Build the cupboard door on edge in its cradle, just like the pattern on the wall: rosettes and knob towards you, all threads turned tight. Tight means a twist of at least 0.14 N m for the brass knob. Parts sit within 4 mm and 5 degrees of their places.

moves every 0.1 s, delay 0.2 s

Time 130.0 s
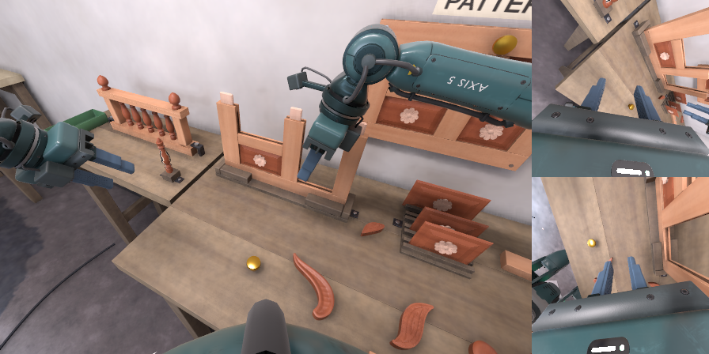C542 R524574337470595505540508591027e606534298 L430577336544579544583446513051e385583259 E500542

R560513498500502507500
R562513495501502503500
R563513492502502500500
R564511489502503497500
R564509485502503495500
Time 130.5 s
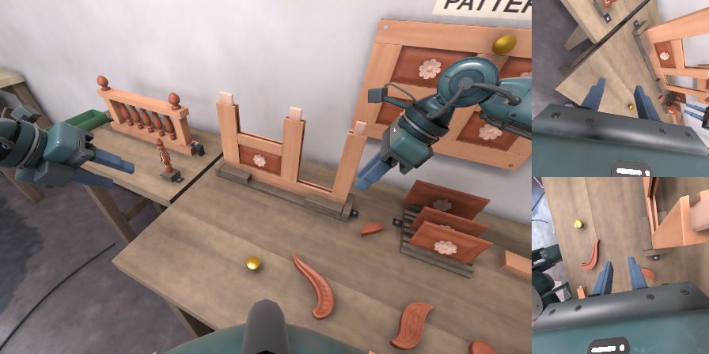C542 R555581335460592506541512590027e626541276 L430577336544579544583446513051e385583259 E500542

R564506481502501493500
R562504480502500491500
R555505480501500489500
R545508482500499489500
R525514490500499493500
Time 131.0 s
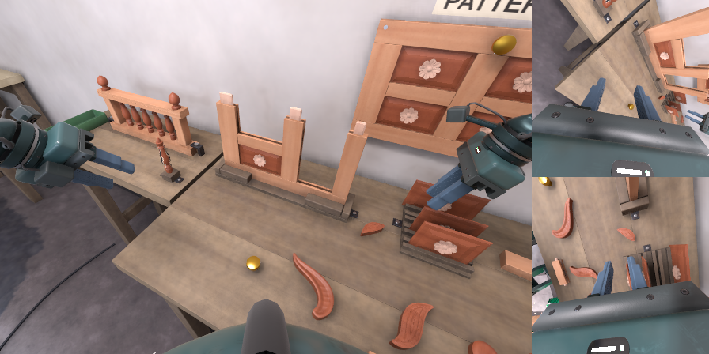C542 R587584326472596511545503589027e635541253 L430577336544579544583446513051e385583259 E500542

R508519497
R499514501
hold
R499500500
hold
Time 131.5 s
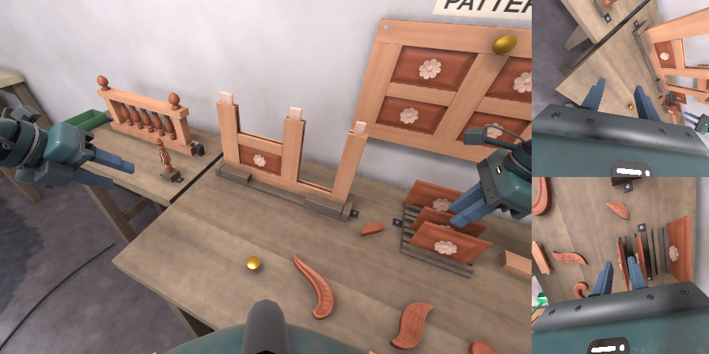C542 R593590324478597511544500590027e636541249 L430577336544579544583446513051e385583259 E500542

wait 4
R499500501
hold
hold
hold
R498506502
R496512503
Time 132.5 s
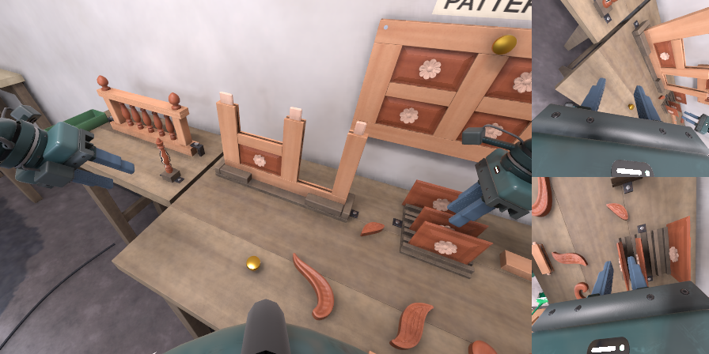C542 R593590324478597511544500590027e636541250 L430577336543579544583446513051e385583259 E500542

R494518503
R495520502501501499500
R495519502
R496516502
R498509501
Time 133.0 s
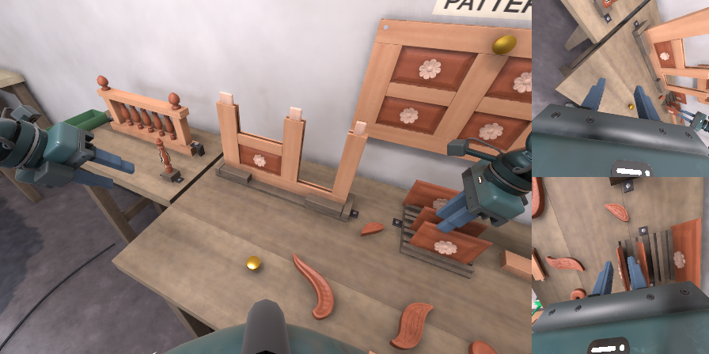C542 R591599325479597512545499589027e636543252 L430577336543579544583446513051e385583259 E500542

R500503500
hold
R500500500500500500473
hold
hold
hold
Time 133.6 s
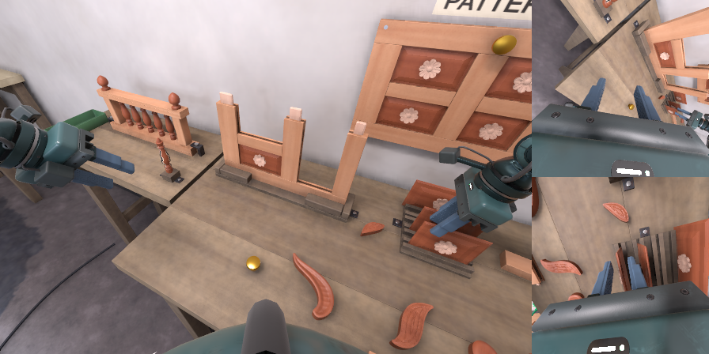C542 R590601325479597512545499589022e636543252 L430577336544579544583446513051e385583259 E500542

hold
hold
hold
hold
R500490500
R499480500
